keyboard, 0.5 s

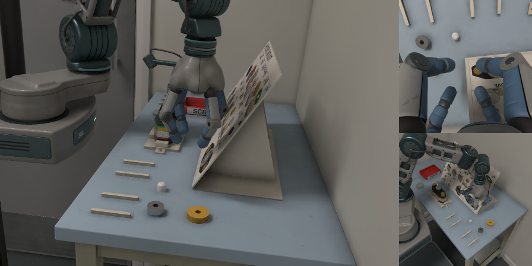R 10 301 752, -1 100 1, 84 0 54, 51, tips 0 -35 157, 36 0 158, 0 35 158, -35 0 157. Base. Camera 430, 3 37 93, 100 -7 0

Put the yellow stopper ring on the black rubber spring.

> d17 f52 s86 q1
